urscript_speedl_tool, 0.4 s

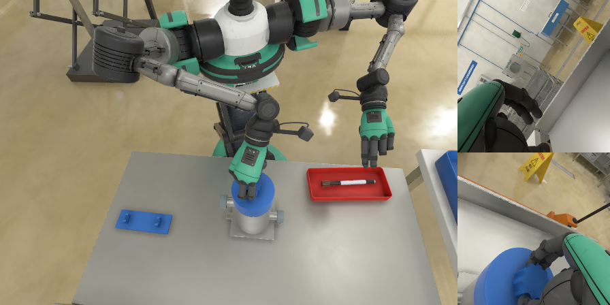R 16 604 286, 1 100 0, -46 0 -89, 35, tips 14 23 124, 24 73 125, 6 74 125, -10 41 57, -21 40 52. L 342 620 361, 15 82 -56, 37 48 80, 32, tips 15 -23 125, 24 -70 125, 6 -70 125, -10 -40 66, -22 -39 59. Base. Camera 870, -7 83 55, 100 8 0

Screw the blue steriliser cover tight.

speedl(in_tool([0.001, 0.002, 0.001, -0.01, 0.01, 2.02]), a=5) # right
rq_move(200) # right
set_thumb([0.001, 0.012, -0.007]) # right
set_index([-0.001, -0.008, -0.003]) # right
set_middle([0.000, -0.006, -0.005]) # right
set_ring([-0.002, 0.002, -0.001]) # right
set_little([-0.002, 0.004, -0.005]) # right
speedl(in_tool([0.000, 0.000, 0.000, 0.00, 0.00, 0.00]), a=5) # left
rq_move(170) # left
set_thumb([0.000, 0.000, 0.000]) # left
set_index([0.000, 0.000, 0.000]) # left
set_middle([0.000, 0.000, 0.000]) # left
set_ring([0.000, 0.000, 0.000]) # left
set_little([0.000, 0.000, 0.000]) # left
set_base([0.000, 0.000, 0.000])
